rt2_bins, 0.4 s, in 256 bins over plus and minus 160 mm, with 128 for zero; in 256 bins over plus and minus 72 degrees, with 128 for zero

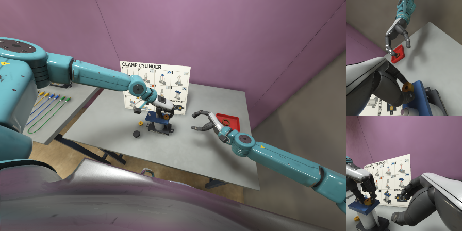R 426 -8 154, 2 87 -50, 98 9 19, 46, tips 15 17 125, 21 77 125, 4 77 125. L 428 138 143, 0 0 -100, -31 95 0, 10, tips 16 -29 124, 16 -64 126, 7 -44 64. Base. Head 14 54. Camera 102 17 634, 57 14 -81, 25 -97 0

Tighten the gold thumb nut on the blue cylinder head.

0 128 128 128 128 128 128 132 128 128 128 128 128 128 128 128 128 128 128 128 128 128 65 255 128 128 128 128 128 128 128 127 128 128 128 128 128 128
